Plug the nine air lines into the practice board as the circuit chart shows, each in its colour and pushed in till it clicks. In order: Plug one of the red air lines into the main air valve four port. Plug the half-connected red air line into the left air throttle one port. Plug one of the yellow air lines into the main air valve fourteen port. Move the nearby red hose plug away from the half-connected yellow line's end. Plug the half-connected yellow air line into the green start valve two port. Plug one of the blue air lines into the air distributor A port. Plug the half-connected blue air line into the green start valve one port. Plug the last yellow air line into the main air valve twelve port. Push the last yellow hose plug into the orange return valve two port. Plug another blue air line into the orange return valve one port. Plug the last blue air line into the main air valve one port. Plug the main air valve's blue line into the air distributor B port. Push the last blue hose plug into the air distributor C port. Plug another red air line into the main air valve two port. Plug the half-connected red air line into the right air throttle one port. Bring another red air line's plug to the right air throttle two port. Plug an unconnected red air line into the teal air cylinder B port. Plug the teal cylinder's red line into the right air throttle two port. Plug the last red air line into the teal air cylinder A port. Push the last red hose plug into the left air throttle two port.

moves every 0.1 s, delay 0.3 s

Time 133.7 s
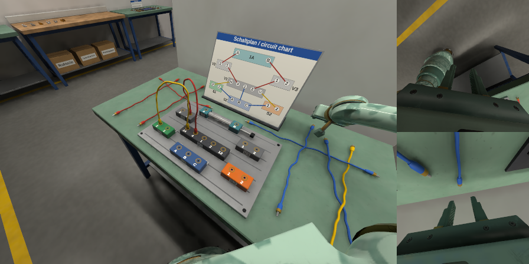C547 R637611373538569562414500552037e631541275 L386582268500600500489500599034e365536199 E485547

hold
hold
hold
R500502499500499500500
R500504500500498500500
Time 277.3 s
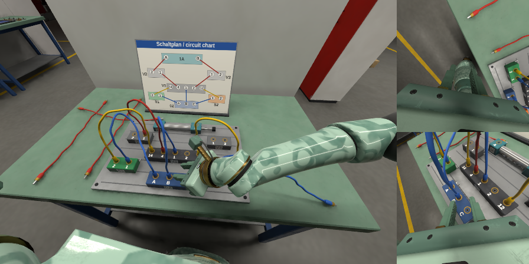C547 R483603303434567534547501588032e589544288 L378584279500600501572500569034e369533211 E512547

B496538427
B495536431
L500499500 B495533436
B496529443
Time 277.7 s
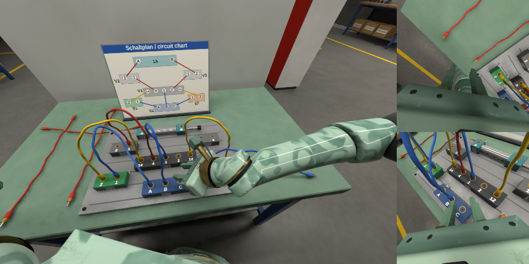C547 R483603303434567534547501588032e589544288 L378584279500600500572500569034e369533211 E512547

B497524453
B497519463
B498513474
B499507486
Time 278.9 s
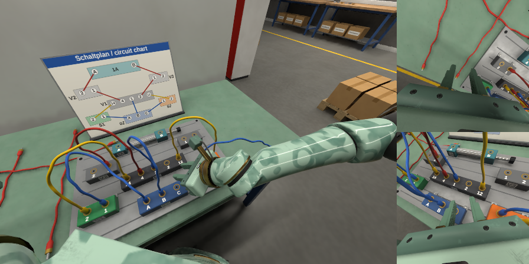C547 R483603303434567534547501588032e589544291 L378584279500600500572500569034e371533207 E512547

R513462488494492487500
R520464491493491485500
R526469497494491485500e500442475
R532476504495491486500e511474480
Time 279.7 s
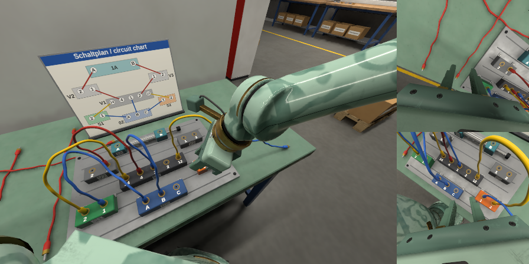C547 R501577300458590511526500597032e590500280 L377582278500600500572500569034e372532206 E512547

R551501522497492485500
R551503522498492485500
R550506521499491484500e504499497
R550509521500491484500e501500499
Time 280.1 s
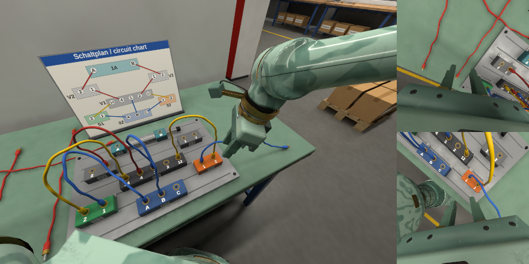C547 R522577309478598502512501599032e597503277 L377582278500600500572500569034e372532206 E512547

R550511522500491484500e502504501
R549515522500491484500e501508504
R548519522501492484500e500509505
R547521522502492484500
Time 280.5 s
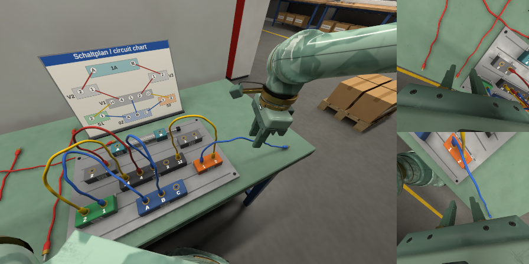C547 R544581319501600500498500600032e599504277 L377582278500600500572500569034e372532207 E512547

R546521522502491484500
R546522522502491485500
R546523522503492485500
R545523522504492485500
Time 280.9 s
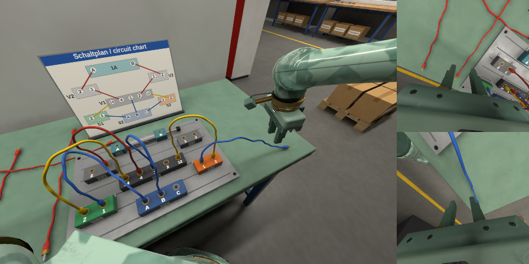C547 R564589328523597503485500599032e600509279 L377582278500600500572500569034e372532206 E512547

R544523521504492485500e509528504 Le500499500
R537529517504493488500e507531505
R527534513503495491500e505531504
R514531508502497495500e504531503
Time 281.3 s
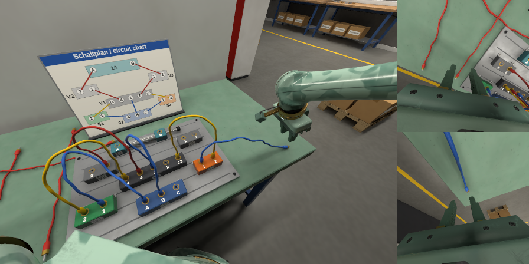C547 R583599338543590512473500596032e602518281 L377582278500600500572500569034e372532206 E512547

R505526503501498498500e502524502
R502515500501499499500e501513501
hold
hold
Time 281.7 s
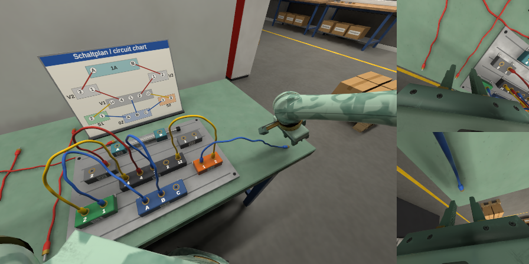C547 R590613342549586516468500595032e603531283 L377582278500600500572500569034e372532206 E512547

hold
R500501500
R500504500500501499500
R500505500
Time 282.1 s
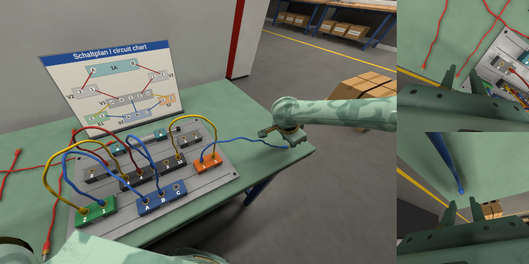C547 R590614342549585517468500595032e604532283 L377582278500600500572500569034e372532206 E512547

R500504500501501499500
R500504500
R500505499500501499500
R500505500
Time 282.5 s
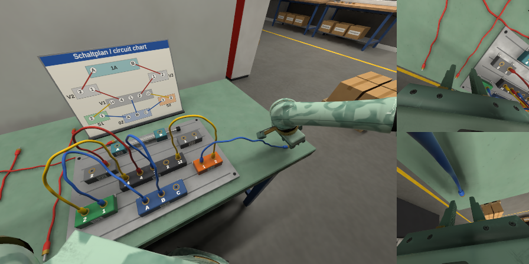C547 R590616342551585517469500595032e603533283 L377582278500600500572500569034e372532206 E512547

R500504500500500499500
R500504499
R500505499501501499500
R500505500
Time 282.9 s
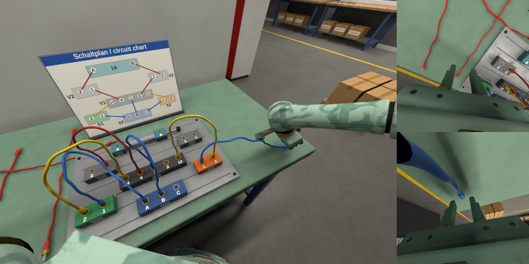C547 R590618342552584516470500595032e602534284 L377582278500600500572500569034e372532206 E512547

R500504500500500500500
R500504500
R500505500
R500505500
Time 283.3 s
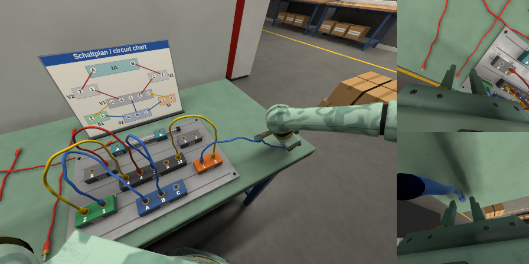C547 R590620342553583516471500596032e601536285 L377582278500600500572500569034e372532206 E512547

R500505500
R500504500
R500504499
R500505499
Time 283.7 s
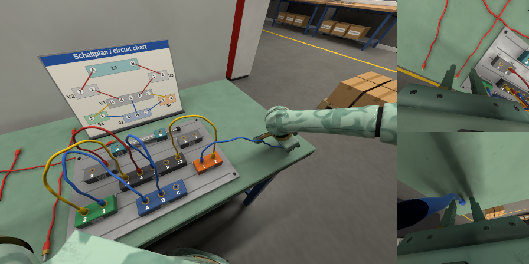C547 R590623342553584516471500596032e600537285 L377582278500600500572500569034e372532206 E512547

R500500500
hold
hold
hold
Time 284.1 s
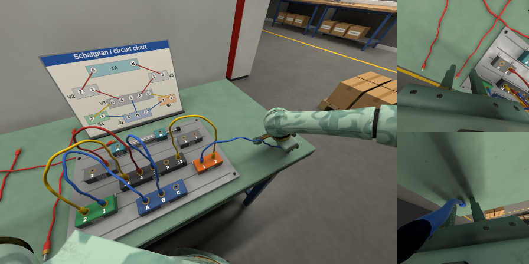C547 R590624342553583516471500596032e600538285 L377582278500600500572500569034e372532207 E512547

hold
hold
R501500500500500500468
hold
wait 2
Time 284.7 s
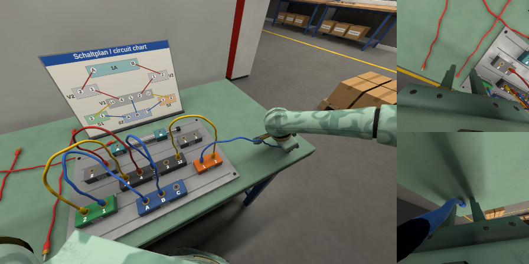C547 R590623342553584516471500596030e600538285 L377582278500600500572500569034e372532206 E512547

hold
hold
R499488499499500504500
R497476498498500507500
R493469496497501510500
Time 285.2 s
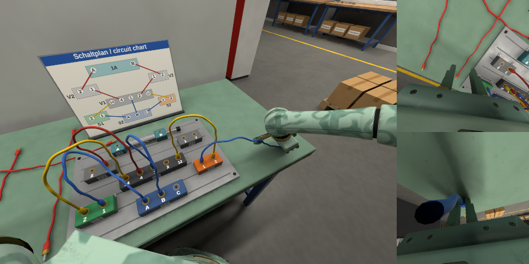C547 R590623342553583516471500596013e600538285 L377582278500600500572500569034e372532206 E512547

R487469493497502511500
R473473486497504513500
R460479480496506514500
R454483476496507514500
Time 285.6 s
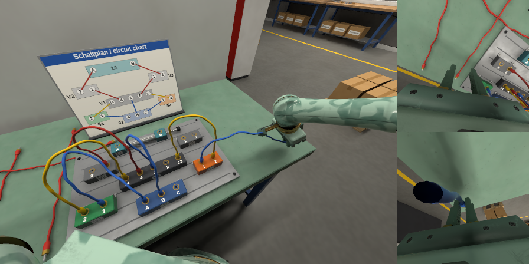C547 R587611341541590512472499596013e605530281 L377582278500600500572500569034e372532206 E512547

R452484475497507515500
R451483476497508515500
R451483476497508515500
R450483476498508515500
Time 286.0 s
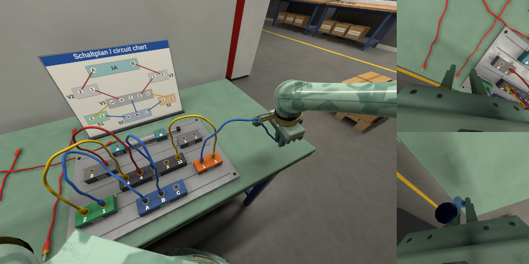C547 R568603331521598505482499598013e606524280 L377582278500600500572500569034e372532206 E512547

R450484475498508516500e498490499
R451486474499508516500
R451489474500508515500
R450492473500508516500
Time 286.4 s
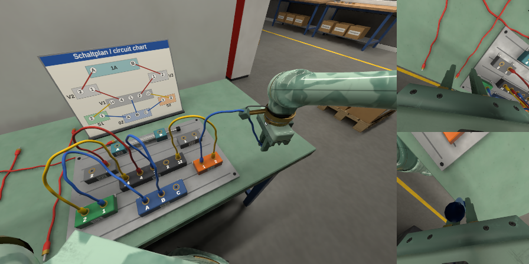C547 R547595320499600501494499600013e605520279 L377582278500600500572500569034e372532206 E512547

R450495472500508516500
R451497471501508515500
R451499471502508515500
R451500472502508515500
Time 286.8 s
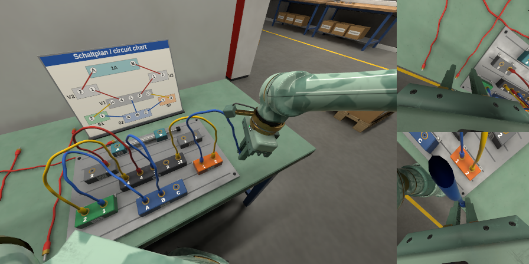C547 R525591308476597502507499600013e604519280 L377582278500600500572500569034e372532206 E512547

R450501475502508515500
R449505481503508516500
R448509488504508515500
R451514498504508513500
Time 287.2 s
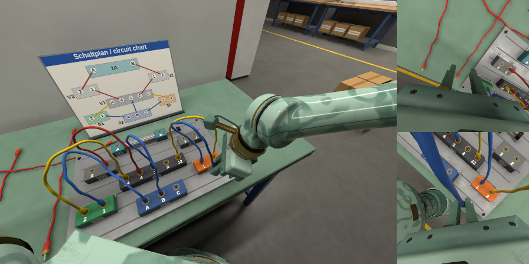C547 R504590296457590509519499598013e598522285 L377582278500600500572500569034e371532207 E512547

R457519506503506511500
R473521507502504508500
R488520503
R497512500
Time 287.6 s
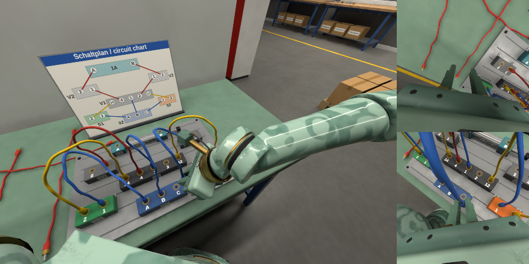C547 R483596294442579518530500595013e585535292 L378582278500600500572500569034e372532207 E512547

R499504500
hold
R500500500
hold
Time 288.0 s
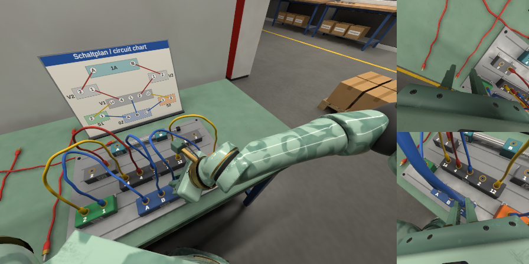C547 R480601295440577520532500595013e583542293 L377582278500600500572500569034e372532207 E512547

R500502500
R500504500500500501500
R500505500
R500505500500500501500
R500505499
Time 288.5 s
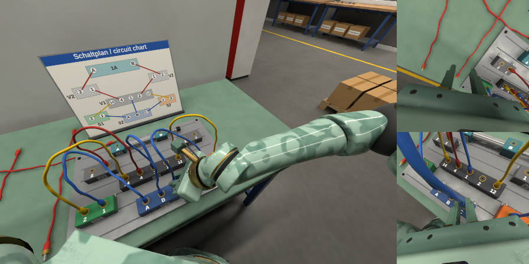C547 R479602295440577520532500595013e583543293 L377582278500600500572500569034e372532207 E512547

R500505499
R500505500
R500505500
R500505500
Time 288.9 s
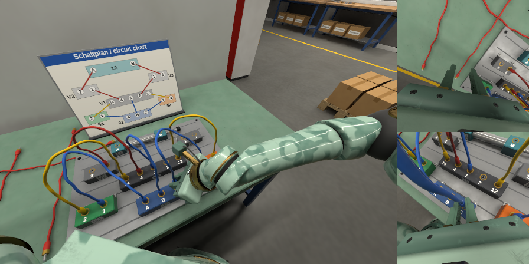C547 R479605295439576520532500595013e584546292 L377582278500600500572500569034e372532206 E512547

R500505500
hold
R500503500499500500500
hold
